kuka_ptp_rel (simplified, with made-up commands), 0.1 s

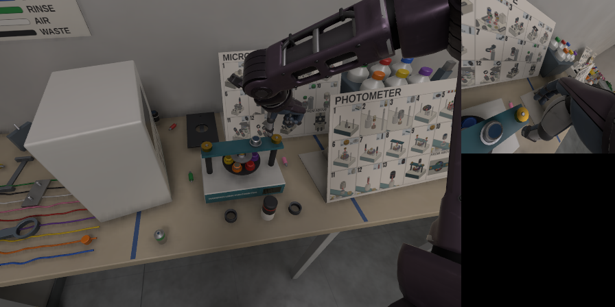R joints 130 30 -142 108 85 -77 130, 506 -220 204, 0 0 -100, 45 -89 0, 48, tips 13 9 105, 20 70 106, 5 70 105, -9 34 56, -18 33 50. Torso joints 645. Base. Head -12 48. Camera 129 -17 565, 65 -14 -74, -21 -98 0

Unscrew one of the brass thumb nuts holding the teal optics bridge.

PTP_REL {A1 -0.03, A2 -0.08, A3 -0.02, A4 0.00, A5 0.00, A6 0.02, A7 0.08}
